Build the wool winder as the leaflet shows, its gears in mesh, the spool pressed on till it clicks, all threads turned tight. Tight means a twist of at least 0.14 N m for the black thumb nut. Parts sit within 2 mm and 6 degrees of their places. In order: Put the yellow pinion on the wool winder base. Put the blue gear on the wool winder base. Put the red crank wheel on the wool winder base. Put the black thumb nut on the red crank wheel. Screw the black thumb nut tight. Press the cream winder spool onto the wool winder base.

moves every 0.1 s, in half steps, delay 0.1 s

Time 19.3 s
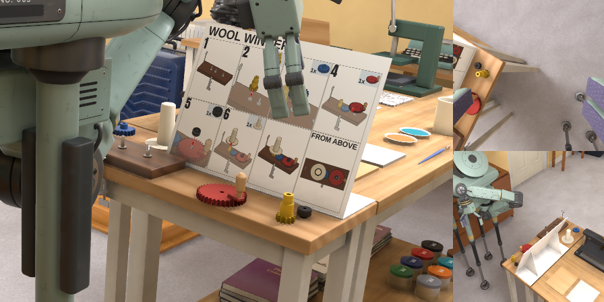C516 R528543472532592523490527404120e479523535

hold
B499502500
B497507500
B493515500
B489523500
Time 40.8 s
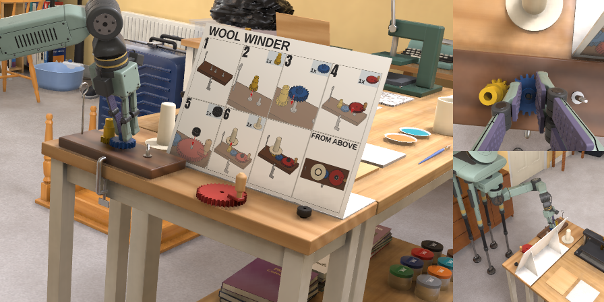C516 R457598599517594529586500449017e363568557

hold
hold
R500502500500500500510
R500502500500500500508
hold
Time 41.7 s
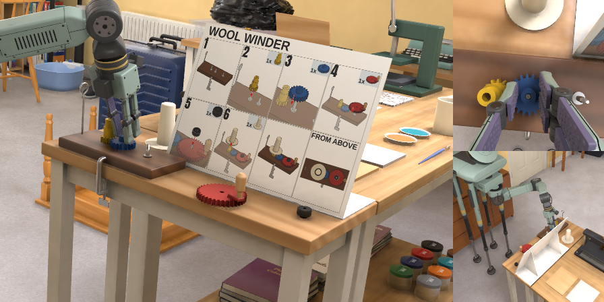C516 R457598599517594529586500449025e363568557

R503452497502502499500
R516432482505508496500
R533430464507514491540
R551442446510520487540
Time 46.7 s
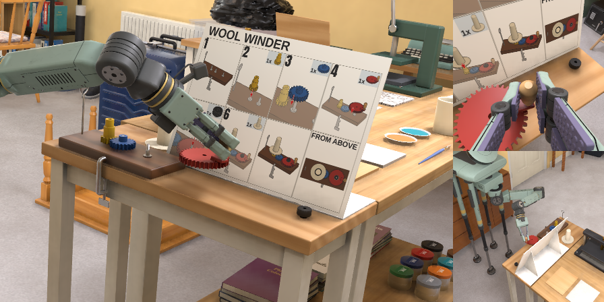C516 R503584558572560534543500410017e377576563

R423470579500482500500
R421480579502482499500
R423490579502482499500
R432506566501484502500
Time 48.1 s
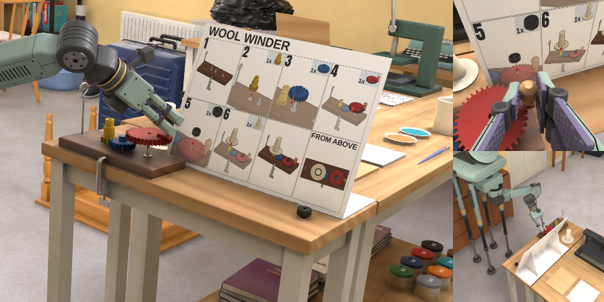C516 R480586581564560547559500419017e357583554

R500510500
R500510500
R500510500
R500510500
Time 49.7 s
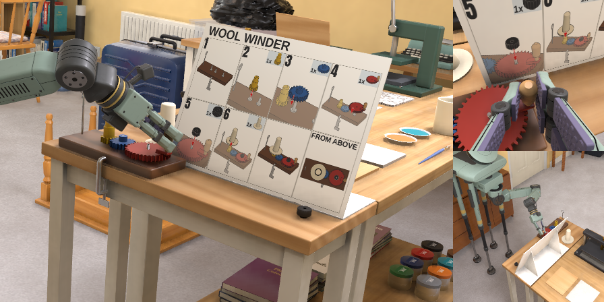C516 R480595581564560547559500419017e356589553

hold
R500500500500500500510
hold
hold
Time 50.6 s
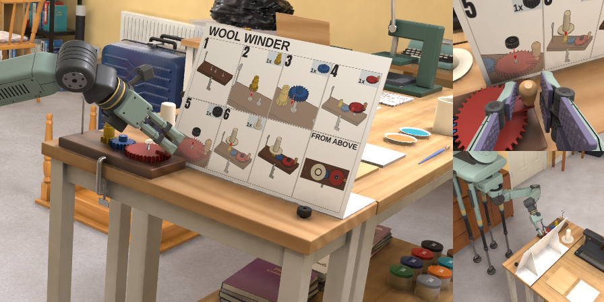C516 R480594580564560548559500419028e355588553

R510430476496506510500
R538426462493512518500
R570442451489516526500
R589462445489518531500
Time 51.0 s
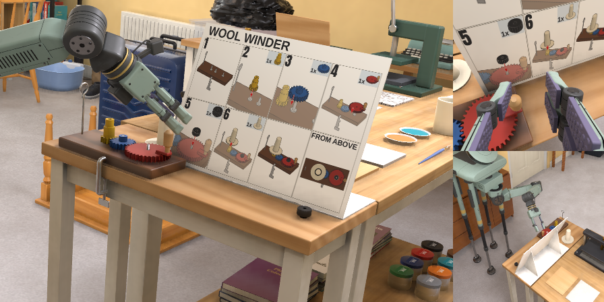C516 R486580574560569540553503415049e366571559

R598478443488518533500
R600484444488520533500
R597490448488520533500
R598496450486520534500
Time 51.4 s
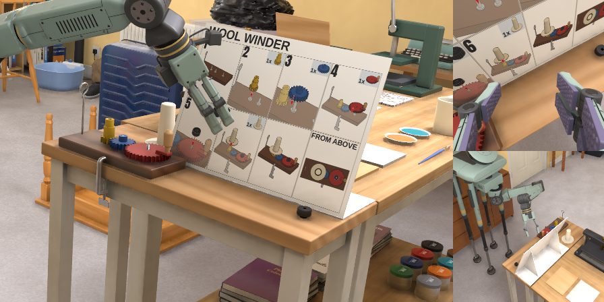C516 R506576562546585526540507408066e395555563

R594500451488520533500
R594504451488520533500
R595510448487518531500
R598518450487518531500
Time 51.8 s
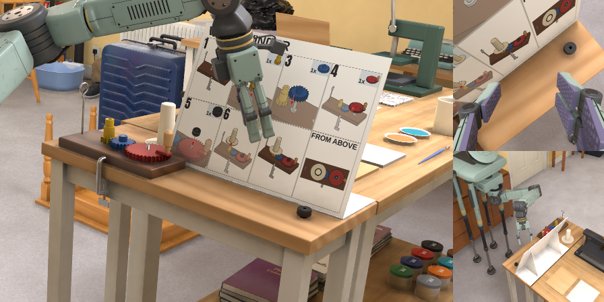C516 R525577552526596512525505403066e425548558

R596532450490520533500
R593544454489520531500
R573558462491516525500
R549566477493510520500
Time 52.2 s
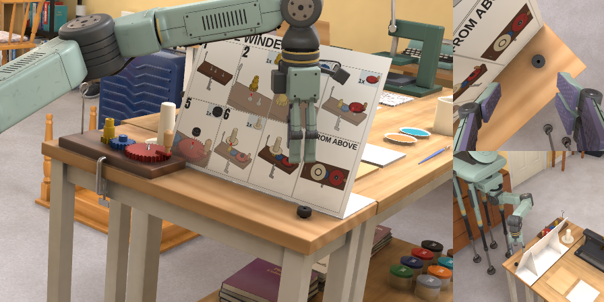C516 R544585543506600502511501401066e453550545

R522558491498506512500
R510544498500504504500
R501524502
hold
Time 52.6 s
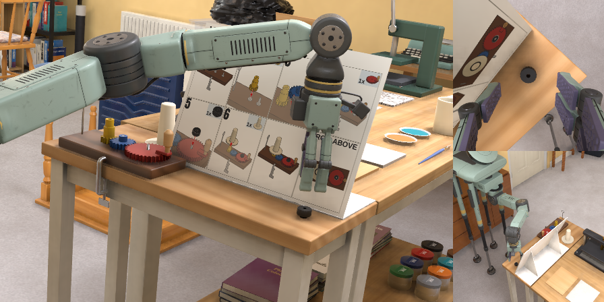C516 R547595541500600500508500400066e459554542

R500500500
hold
hold
hold
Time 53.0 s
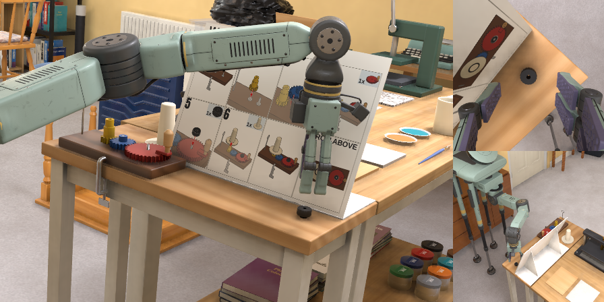C516 R547595541500600500508500400066e459554542

R500518500500500500470
R500534500
R500546500
R500544500
R500538500
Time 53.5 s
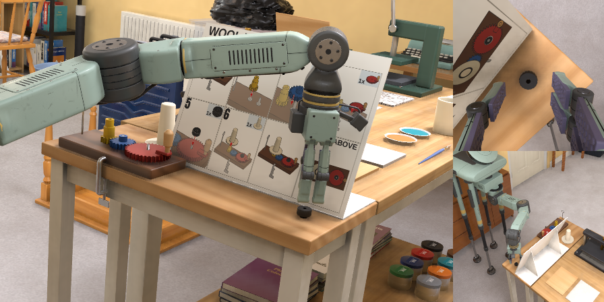C516 R547601541500600500508500400046e458558544

R500530500
R500518500
R500510500
hold
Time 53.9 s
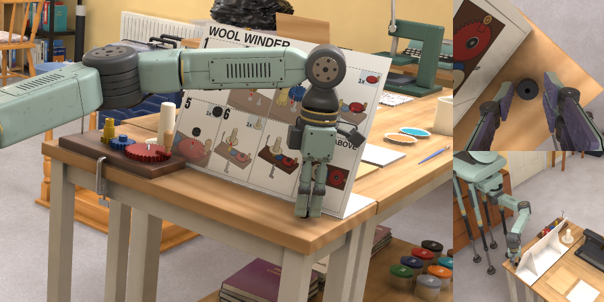C516 R547607541500600501508501400036e458560545

R500502500
R500500500500500500464
hold
hold
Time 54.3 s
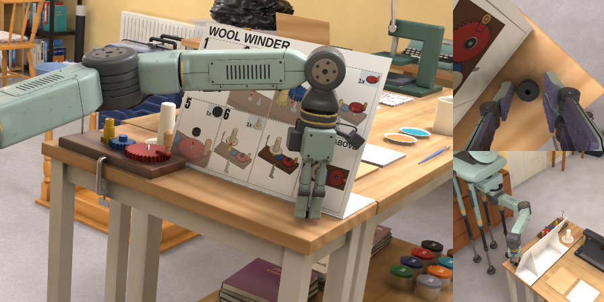C516 R547607541500600501508501400034e457560545

hold
hold
hold
hold
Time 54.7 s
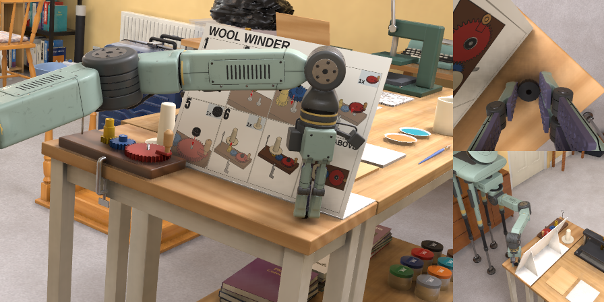C516 R547607541500600501508501400025e458560545

hold
R494476502
R484450509500498500500
R461428525500494500500
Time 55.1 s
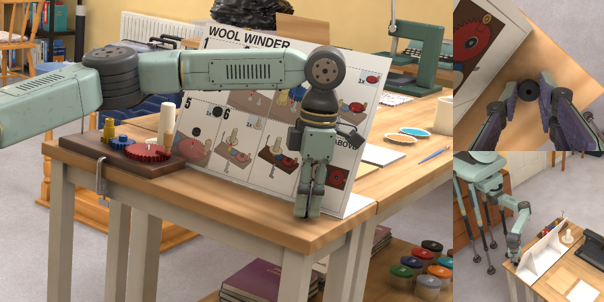C516 R546604541500600501508501400025e457558545

R437426540498494501500
R422432551498492501500e432474535
R414438554500492500500
R411444555501492502500
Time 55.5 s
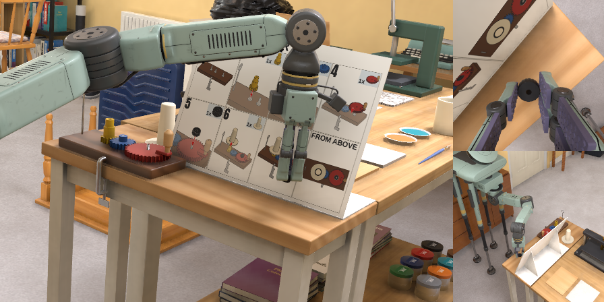C516 R533590550501600500513500401025e443552552

R409446556499492503500
R406450560498490501500
R404456560498490501500
R406460560499492503500
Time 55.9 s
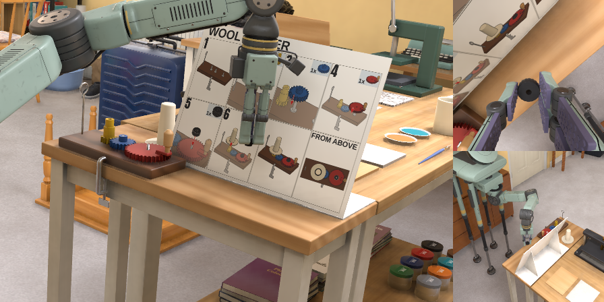C516 R514579561501600500519500402025e426547557

R402462561499492503500
R404470560501490502500
R402480561501490502500
R398492563501490502500e413494505
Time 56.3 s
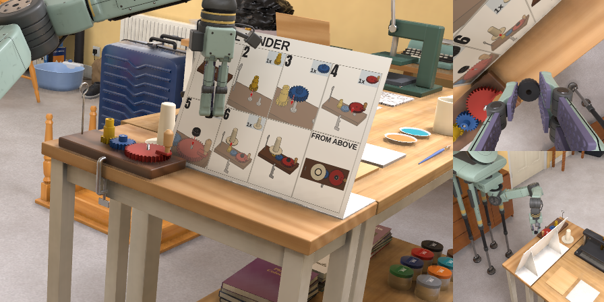C516 R495572574500600500525500403025e410545559

R400508562500492500500e410492499
R412536555500492500500e418506500
R425562547498492501500
R452578531498494501500
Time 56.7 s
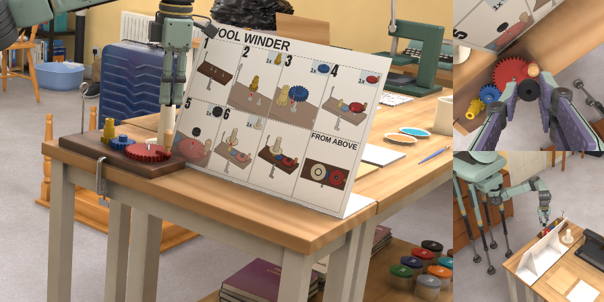C516 R475576586500600501531500405025e392546560

R477578516
R492566506501498502500
R498544501
R500524500
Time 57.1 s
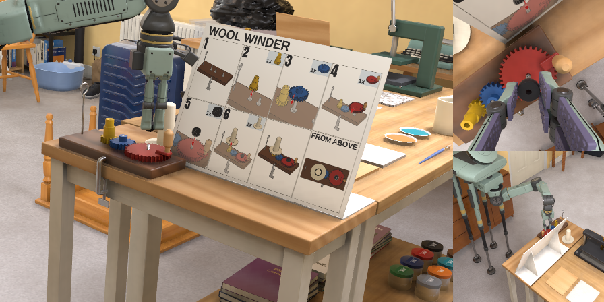C516 R471590589500600500533500406025e388553562

hold
hold
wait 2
R500500500
R500504500
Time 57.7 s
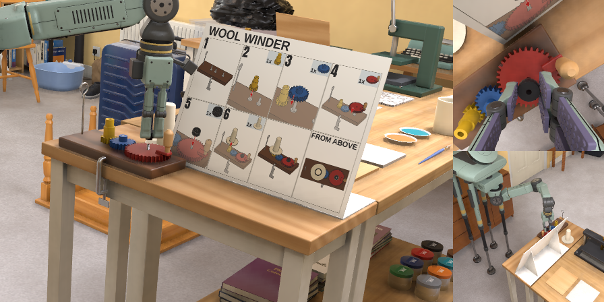C516 R471592589500600500534500406025e388553562

R500508500
R500510500
R500512500
R500512500
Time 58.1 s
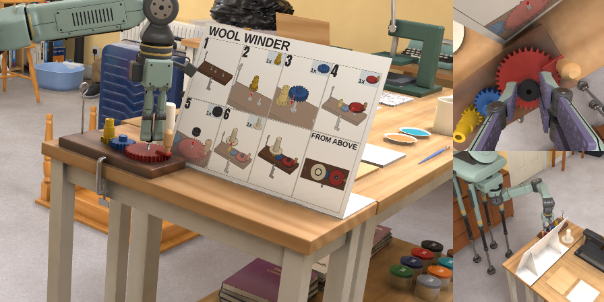C516 R471594589500600500534500406025e387554562

R500512500
R500510500
R500510500
hold
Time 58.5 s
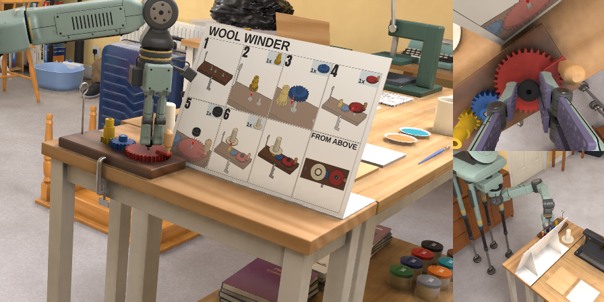C516 R471596589500600500534500406025e387555562

hold
hold
hold
R500502500499546498500e497494499
R500502500499590498500e497490497
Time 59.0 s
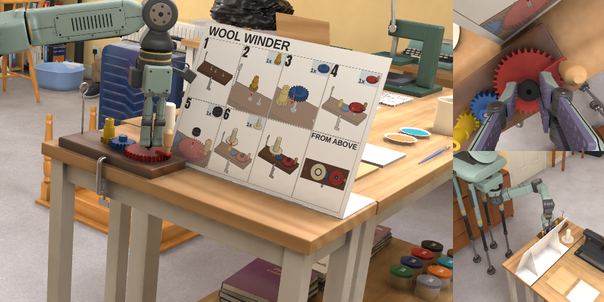C516 R471597589500600500524500403025e387555562

R500502500500614500500
R502502499500614500500
R502502499500618500500e500498500
R500502500500616500500
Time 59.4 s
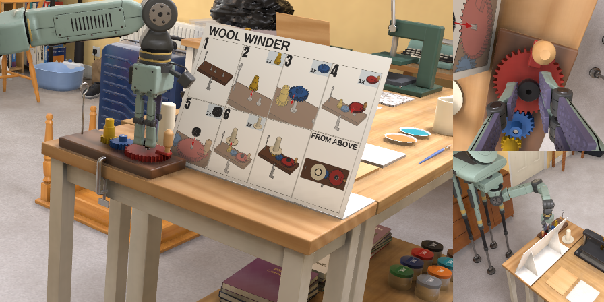C516 R471597589500600500446500416025e387555562

R500502500500614500500
R500502500500616500500e501508502
R500502500500618500500e498490496
R500502500500616500500
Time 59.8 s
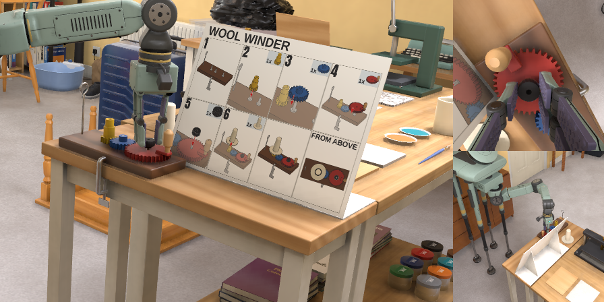C516 R471597589500600500402500481025e386555562

R500502500500616500500
R500502500500618500500e499494498
R500502500500616500500
R500502500500608500500
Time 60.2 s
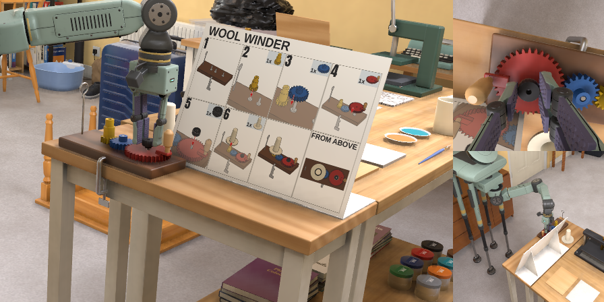C516 R471597588500600500419500559025e386554562

R500502500500570500500e499510503
R500502500500530500500
hold
hold
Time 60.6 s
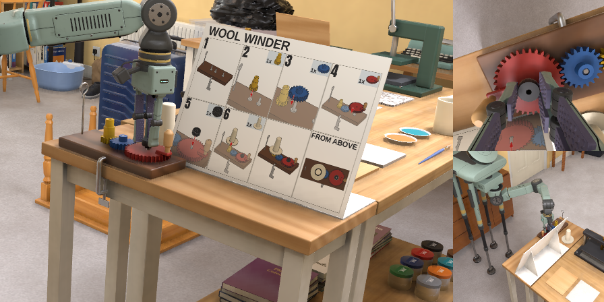C516 R471597589500600500441500581025e386556562

R500502500500500500510
R500502500500500500507
hold
hold
R500498500500492500500
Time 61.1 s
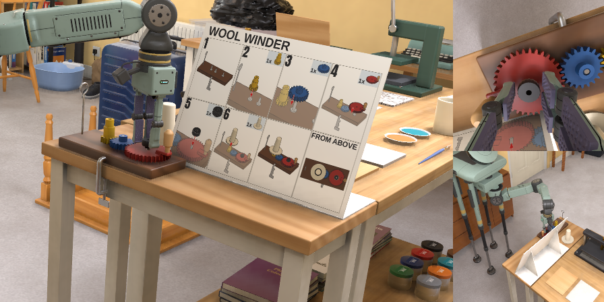C516 R471597588500600500441500581032e386556562

R500498500500456500500
R501500502500416500500
R501500502500392500500
R500500500500386500500
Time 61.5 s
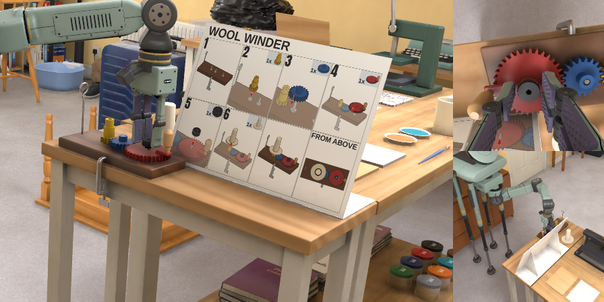C516 R471597589500600500415500553032e386553561

R500498500500388500500
R500500500500386500500
R500500500500390500500e497470488
R500500500500386500500
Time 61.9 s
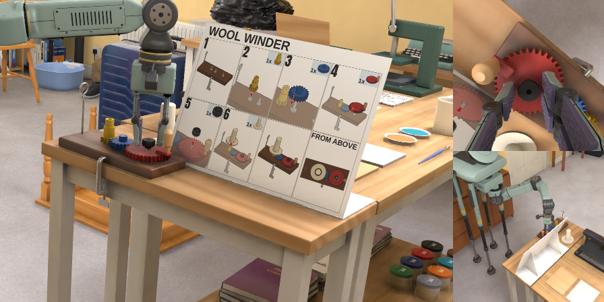C516 R471597589500600500403500476032e386548560

R500498500500388500500
R498500501500390500500e497498499
R498500501502390499500
R500500500502390499500e497498499
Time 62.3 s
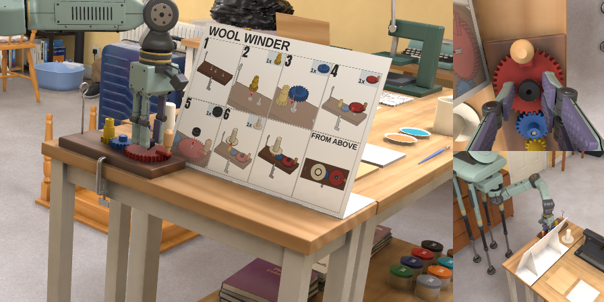C516 R471597589500600500448500414032e386545559

R500498500500386500500e498504501
R502500499499386498500
R500502500500390500500e500502500
R500500500500390500500e501504502
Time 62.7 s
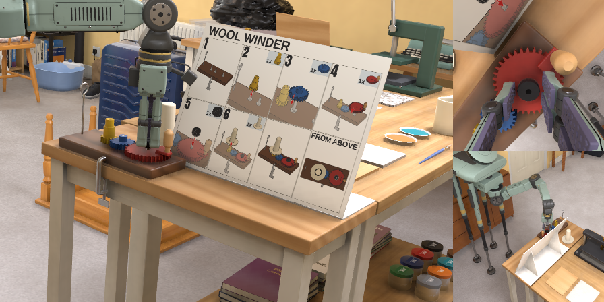C516 R471597589500600500525500403032e386545558

R500500500500386500500
R501500502500386500500e501504502
R500500500500390500500
R500500500500388500500e499496498
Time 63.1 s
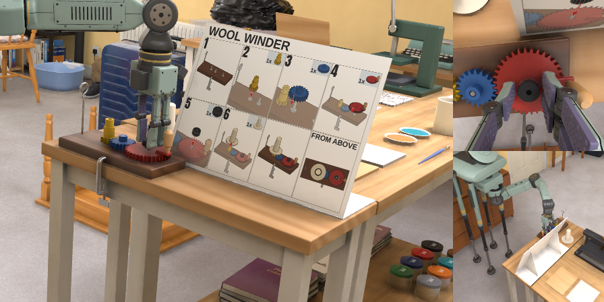C516 R471597589500600500586500449032e386545559

R500500500500386500500e498502501
R499500498500386500500
R500502500500388500500e499498498
R500500500500388500500e501506502
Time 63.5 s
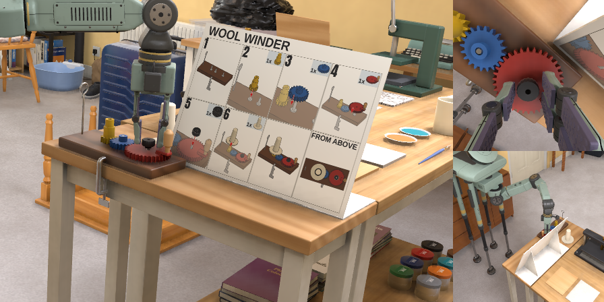C516 R471597589500600500596500527032e386544558

R500498500500390500500
R500500500500386500500e501492497
R500500500500388500500e499504503
R500500500500394500500
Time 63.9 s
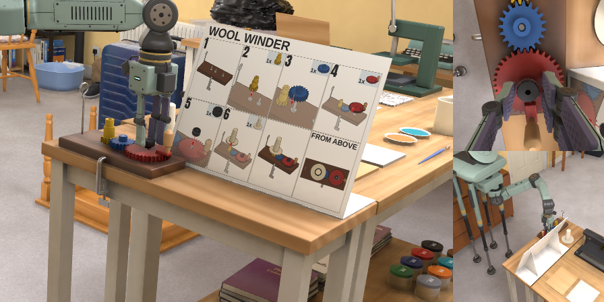C516 R471597589500600500548500588032e386545558

R500500500500434500500
R500500500500472500500
hold
R500500500500500500468
